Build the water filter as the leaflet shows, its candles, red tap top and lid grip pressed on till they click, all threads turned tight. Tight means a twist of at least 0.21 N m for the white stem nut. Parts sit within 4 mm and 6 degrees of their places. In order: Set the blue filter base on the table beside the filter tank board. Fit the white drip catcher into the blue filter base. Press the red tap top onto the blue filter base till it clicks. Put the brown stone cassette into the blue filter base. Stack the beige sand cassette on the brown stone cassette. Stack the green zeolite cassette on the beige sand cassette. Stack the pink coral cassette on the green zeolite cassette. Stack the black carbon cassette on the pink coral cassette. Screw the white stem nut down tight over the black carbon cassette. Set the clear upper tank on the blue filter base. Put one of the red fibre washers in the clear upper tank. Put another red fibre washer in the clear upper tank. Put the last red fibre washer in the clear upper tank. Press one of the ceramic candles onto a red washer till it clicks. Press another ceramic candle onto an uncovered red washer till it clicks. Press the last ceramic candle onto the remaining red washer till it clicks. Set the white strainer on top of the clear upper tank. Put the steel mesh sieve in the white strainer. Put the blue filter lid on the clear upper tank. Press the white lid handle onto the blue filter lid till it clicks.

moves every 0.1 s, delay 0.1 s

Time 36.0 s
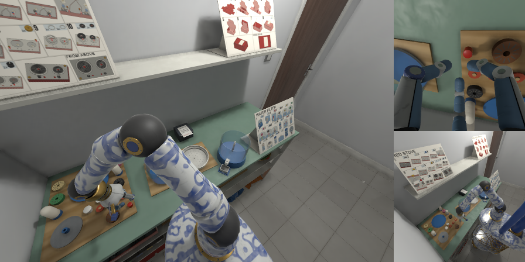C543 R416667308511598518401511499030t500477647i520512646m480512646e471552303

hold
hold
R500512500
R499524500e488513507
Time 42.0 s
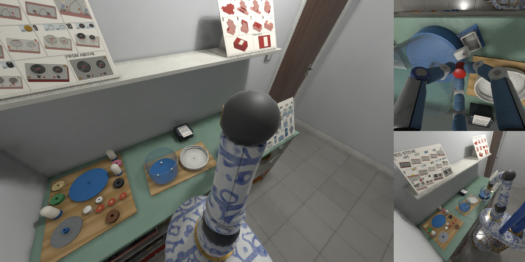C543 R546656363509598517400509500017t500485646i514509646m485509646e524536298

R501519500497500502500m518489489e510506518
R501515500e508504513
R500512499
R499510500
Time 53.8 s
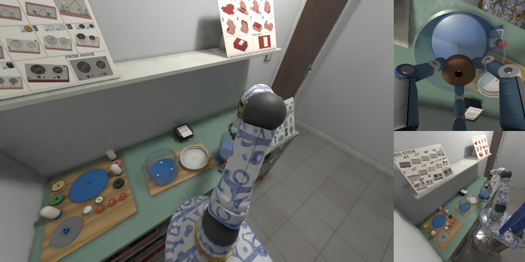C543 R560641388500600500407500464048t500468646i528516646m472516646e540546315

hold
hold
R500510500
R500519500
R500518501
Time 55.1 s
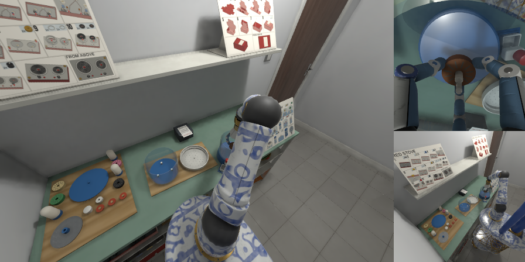C543 R560666388500600500407499464048t500468646i528516646m472516646e545554325

R500520500
R499511500i488496496m511494496
hold
R500500500
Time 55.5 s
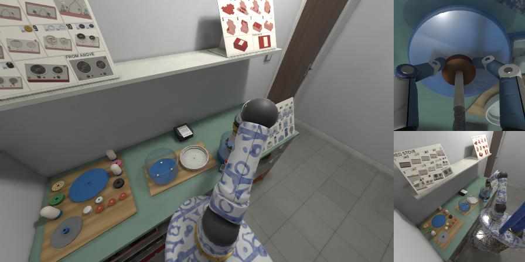C543 R560673388500600500407500464048t500468646i528516646m472516646e546557328

R500500500
R500500500t500506498i491496497m509495497
R500501500t500502499i497499499m503498499
Rt500499500i501500500m500501500
Rt500499500i501501500m499501500
Rt500498500i502501500m499501500
Rt500497500i502501500m498501500
Rt500495500i504503500m496502500
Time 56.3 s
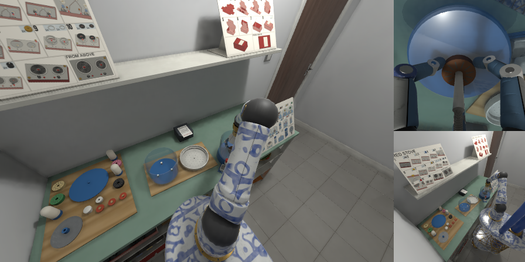C543 R560673388500600500407500464052t500466646i529517646m470518646e546557328

R500500500
R500498500i503502500
R500486500i502501501
R499472500
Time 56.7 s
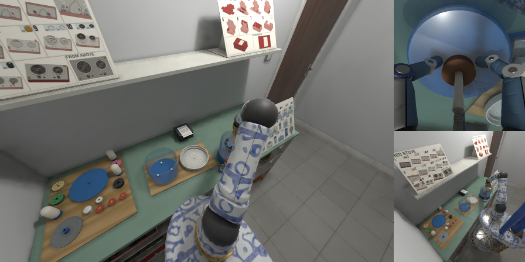C543 R560672387500600500407500464061t500461646i533519646m467519646e545556327

R495460499t500499501m499500501
R491453499
R486451499500501500500
R480454498
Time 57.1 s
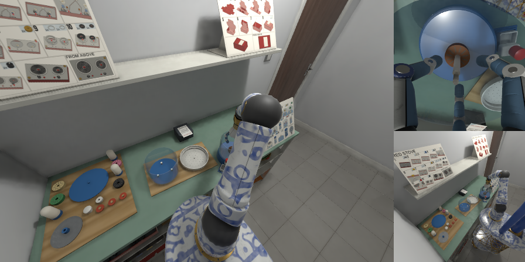C543 R558657387500600501407500465063t500460647i534520647m466520647e542550320

R469464497500502501500
R459477497500502501500
R452488497500502501500
R449496496500503501500
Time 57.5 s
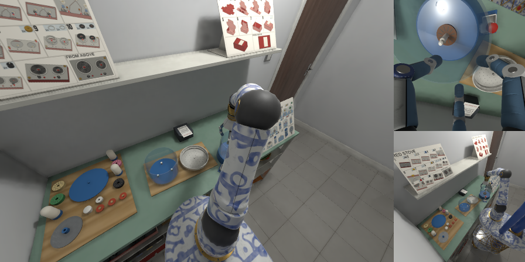C543 R542640386500600502405500467063t500460647i534520647m465520647e532542312

R449500495500503501500
R449502496501503501500
R449503496501503501500
R449503496500502501500
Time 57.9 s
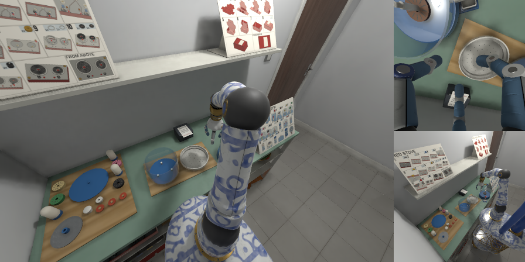C543 R519641384499600503404500472063t500460647i534520647m465520647e524540310

R449504496501502502500
R448504496501503502500
R449504495501503501500
R450504496501503501500
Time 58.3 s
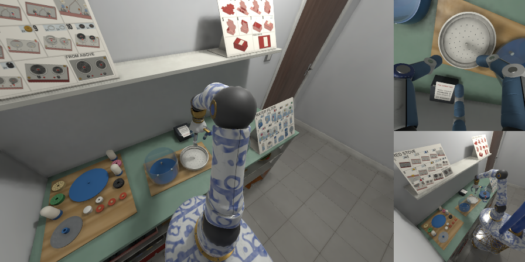C543 R496642383498600504403499476063t500460647i534520647m465520647e518541312

R449504496501503501500
R449504496501502502500
R449504496501502502500
R449503496501503501500
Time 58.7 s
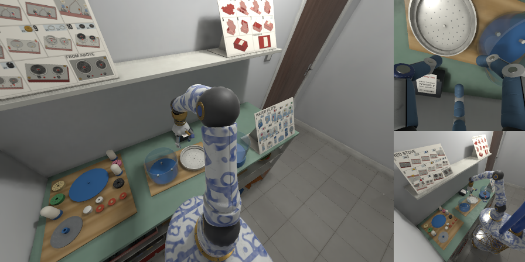C543 R473644381497600505402498480063t500460647i534520647m465520647e510543315

R449504495501503501500
R449504495501503502500
R449503496501503502500
R449504496501502501500
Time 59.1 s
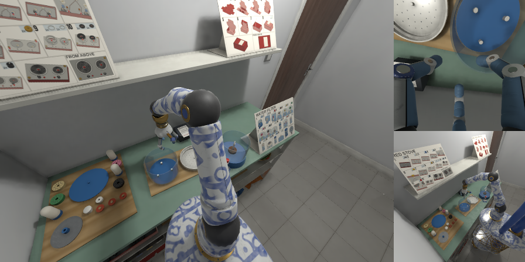C543 R451646379497600506401498485063t500460647i534520647m465520647e499548320

R450504496501502501500
R453505496501503502500
R463508496
R475510498501501501500
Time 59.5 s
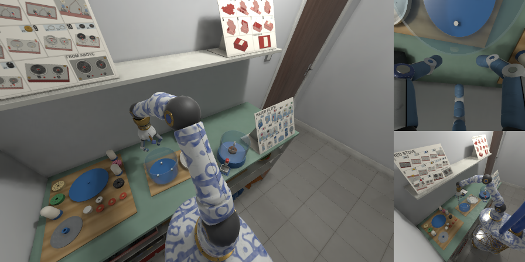C543 R431648377496600507401497489063t500460647i534520647m465520647e490553323

R489506500
hold
R500500500
R500500500
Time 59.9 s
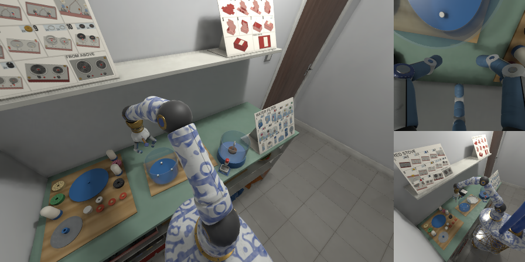C543 R425651377496600508401497490063t500460647i534520647m465520647e486556324

hold
B500504500
B500510500
B500517501
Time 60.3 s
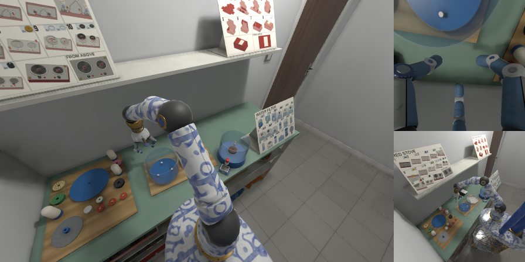C543 R424651377495600508401496490063t500460647i534520647m465520647e486556324

B500524501
B500530501
B499536501
B499541501
